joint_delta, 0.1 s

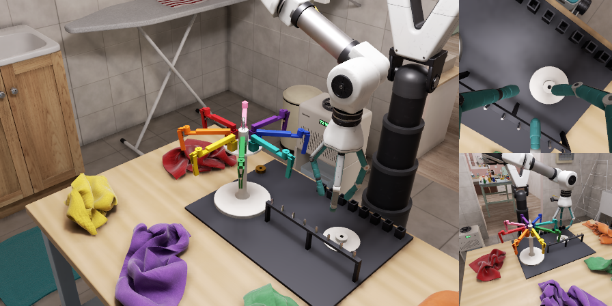R joints 95 10 -114 99 91 -67 -2, 514 80 123, -1 -1 -100, 0 100 -1, 52, tips 0 -32 200, 28 16 200, -28 16 200. Torso joints 487. Base. Camera 1308 514 803, -61 -58 -54, -69 72 0

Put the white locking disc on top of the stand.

R447463476456456531516499i500500500m500500500 B500500500
